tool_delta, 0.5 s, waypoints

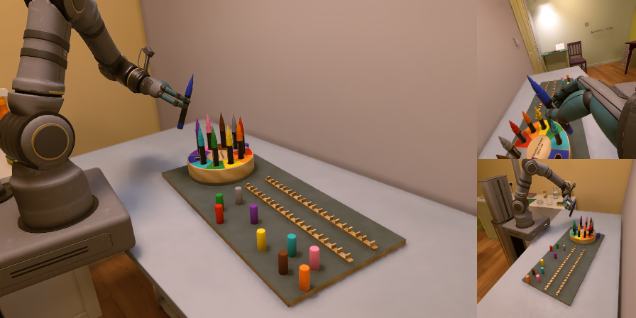R -155 237 934, 82 55 19, 24 -2 -97, 11, tips 13 27 105, 17 51 105, 3 52 105. Base. Camera 474, -3 40 92, 100 7 0

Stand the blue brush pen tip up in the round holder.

R432474552489542507489t501511496i500492497m500497499 B500500500
